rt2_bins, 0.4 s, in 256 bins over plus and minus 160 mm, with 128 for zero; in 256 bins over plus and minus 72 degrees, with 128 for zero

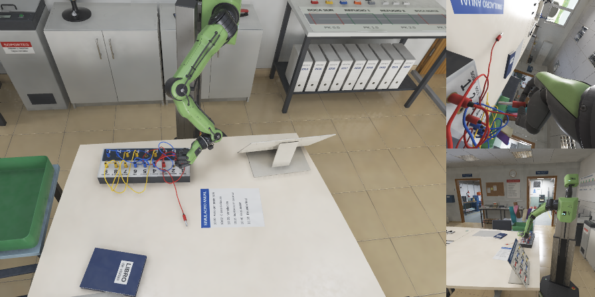R -67 -582 168, -94 -15 -31, 15 -99 5, 1, tips 14 34 106, 20 56 108, 7 45 62, -10 43 55. Base. Camera 180 -1446 1358, -2 63 -77, 99 13 8

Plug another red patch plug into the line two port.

0 111 152 121 132 120 131 255 128 128 127 128 128 128 128 128 128 128 128 129 128 128 128
